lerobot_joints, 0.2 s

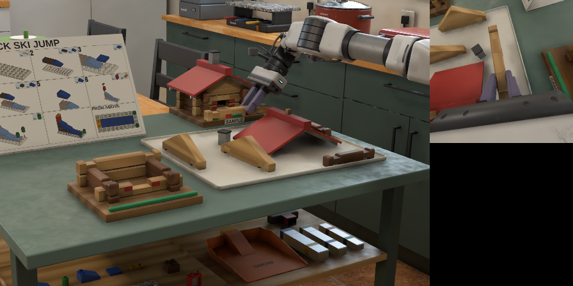R joints -2 96 109 55 109 99 -123, 900 -135 82, 22 61 -76, 95 -32 1, 21. Torso joints 636. Base. Camera -302 1371 545, 63 -72 -28, -75 -66 2
{"j1.pos": -2.1, "j2.pos": 95.5, "j3.pos": 109.4, "j4.pos": 55.3, "j5.pos": 108.6, "j6.pos": 99.4, "j7.pos": -123.3, "grip.pos": 19, "t1.pos": 636.2, "forward.pos": 0.0, "left.pos": 0.0, "turn_left.pos": 0.0}

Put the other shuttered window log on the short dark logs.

{"j1.pos": -9.5, "j2.pos": 98.9, "j3.pos": 108.6, "j4.pos": 62.2, "j5.pos": 107.9, "j6.pos": 99.5, "j7.pos": -122.1, "grip.pos": 0, "t1.pos": 636.2, "forward.pos": 0.0, "left.pos": 0.0, "turn_left.pos": 0.0}
